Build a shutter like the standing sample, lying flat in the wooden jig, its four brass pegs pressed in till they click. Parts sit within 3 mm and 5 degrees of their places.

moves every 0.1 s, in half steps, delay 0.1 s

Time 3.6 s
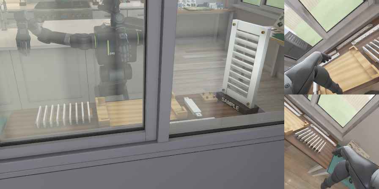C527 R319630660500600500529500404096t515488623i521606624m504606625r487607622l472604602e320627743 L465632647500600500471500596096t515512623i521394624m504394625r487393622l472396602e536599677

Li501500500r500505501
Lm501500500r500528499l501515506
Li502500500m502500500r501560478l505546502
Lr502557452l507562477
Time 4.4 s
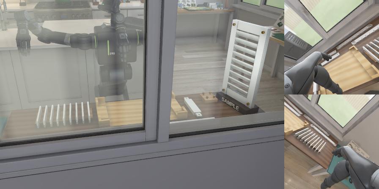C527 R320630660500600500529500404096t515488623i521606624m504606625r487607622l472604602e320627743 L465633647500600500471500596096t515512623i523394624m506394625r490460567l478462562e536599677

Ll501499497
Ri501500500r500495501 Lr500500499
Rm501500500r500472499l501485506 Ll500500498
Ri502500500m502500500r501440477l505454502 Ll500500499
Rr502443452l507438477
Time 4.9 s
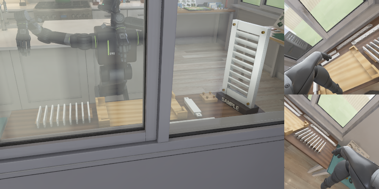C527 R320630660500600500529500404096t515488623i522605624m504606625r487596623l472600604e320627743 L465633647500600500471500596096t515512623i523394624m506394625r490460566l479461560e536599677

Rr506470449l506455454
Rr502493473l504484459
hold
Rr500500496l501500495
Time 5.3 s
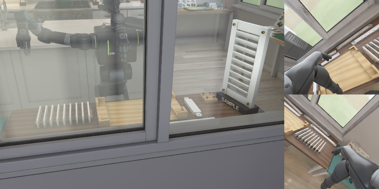C527 R320630660500600500529500404096t515488623i523606624m506606625r490540570l478538566e320627743 L465633647500600500471500596096t515512623i523394624m506394625r490460566l479461559e536599677

Rl501501498 L502500499
L500502500501500502500
L498508504507502505500
L495514509512504508500e502506499
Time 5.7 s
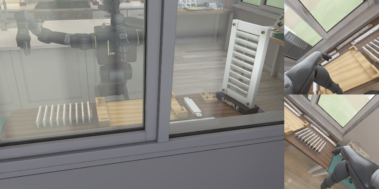C527 R320630660500600500529500404096t515488623i523606624m506606625r491540566l479539560e320627743 L465633648499600501471499596096t515512623i523394624m506394625r490460566l479461559e536600677

L491518515514506512500e506506501
L483522521518506516500e509514498
L478526527525508521500e509524495
L476526534531508526500e513526497
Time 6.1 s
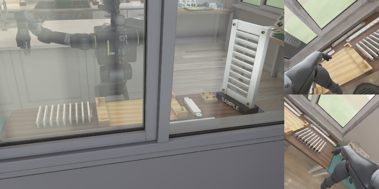C527 R320630660500600500529500404096t515488623i523606624m506606625r491540566l479539560e320627743 L462637651492599511475487596096t515512623i523394624m506394625r490460566l479461559e538601677

L471526541535508531500e517528499
L467522549537508534500e516530498
L462514556543506538500e520534499
L459502561548504544500e520534502
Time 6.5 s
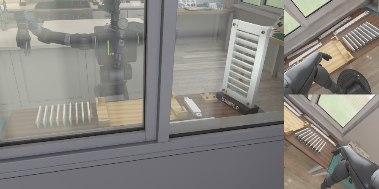C527 R320630660500600500529500404096t515488623i523606624m506606625r491540566l479539560e320627743 L454642663470587539488456589096t515512623i523394624m506394625r490460566l479461559e542609677

L459492564553502547500e522542503
L460476562557498552500e525546506
L462460556561494554500e526548507
L465440546563490557500e526548510
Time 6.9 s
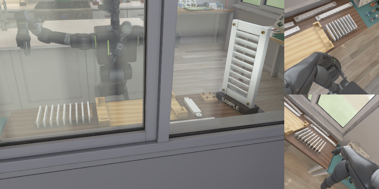C527 R320630660500600500529500404096t515488623i523606624m506606625r491540566l479539560e320627743 L443638678446550567510425565096t515512623i523394624m506394625r490460566l479461559e548618678

L474424531567486559500e524554511
L482412512572482558500e527556514
L493406488576476557500e524554517
L507402461580470556500e529554523
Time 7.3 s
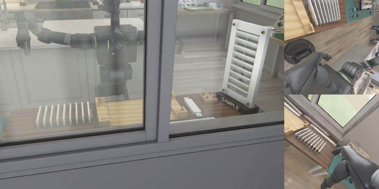C527 R320630660500600500529500404096t515488623i523606624m506606625r491540566l479539560e320627743 L437622684430496572536412530096t515512623i523394624m506394625r490460566l479461559e552626680

L523406433582466555500e528552526
L539418408583464549500e527548527
L553434384585460545500e525542528
L568454364588458543500e525538531
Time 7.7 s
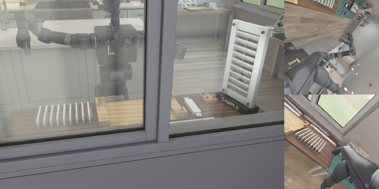C527 R320630660500600500529500404096t515488623i523606624m506606625r491540566l479539560e320627743 L442598666432431525569428489096t515512623i523394624m506394625r490460566l479461559e560638687

L581482354587456538500e526534533
L592512352589456534500e525532534
L600544359591458530500e524530537
L609572364594458528500e526526538
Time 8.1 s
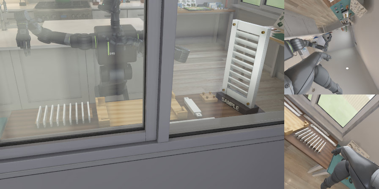C527 R320630660500600500529500404096t515488623i523606624m506606625r491540566l479539560e320627743 L457594637451420464587457478096t515512623i523394624m506394625r490460566l479461559e564643692

L620598374596458524500
L636616389597458522500
L660626406601454524500e531498549
L678630432601450527500e534490552
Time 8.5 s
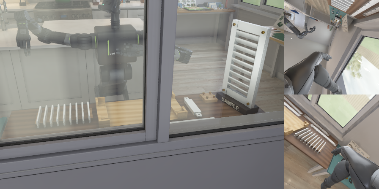C527 R320630660500600500529500404096t515488623i523606624m506606625r491540566l479539560e320627743 L482615608483460410598486487096t515512623i523394624m506394625r490460566l479461559e570647701

L692624465598448530500e535482557
L694614496591446535500
L679594526584448538500
L662584550580450539500
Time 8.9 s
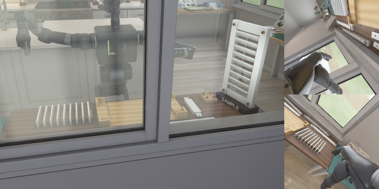C527 R320630660500600500529500404096t515488623i523606624m506606625r491540566l479539560e320627743 L528647600523538410596507527096t515512623i523394624m506394625r490460566l479461559e579642716

L639566566571454538500
L618552577564456539500e520474553
R502498499 L596538582556460538500
L579528583550464537500
